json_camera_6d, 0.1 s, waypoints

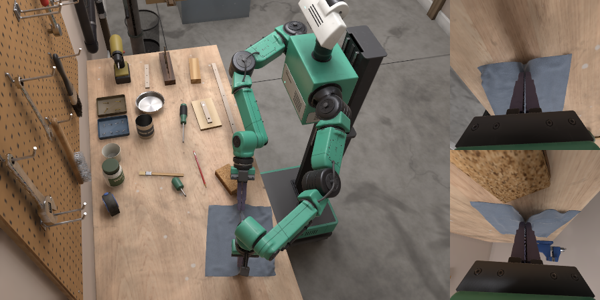R 55 195 1373, -4 99 16, 100 4 2, 2. L 52 357 1255, -6 60 80, -100 -5 -4, 2. Camera 2134, 3 -60 -80
{"right": {"position": [0.055, 0.195, 1.373], "rotation": [-0.010, -0.159, 0.987, 0.999, 0.036, 0.016], "gripper": 0.002}, "left": {"position": [0.052, 0.357, 1.255], "rotation": [-0.015, 0.801, -0.598, -0.998, -0.051, -0.043], "gripper": 0.002}}

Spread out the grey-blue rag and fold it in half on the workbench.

{"right": {"position": [0.056, 0.175, 1.347], "rotation": [-0.009, -0.161, 0.987, 0.999, 0.036, 0.015], "gripper": 0.000}, "left": {"position": [0.054, 0.336, 1.227], "rotation": [0.006, 0.801, -0.598, -0.999, -0.017, -0.033], "gripper": 0.005}}
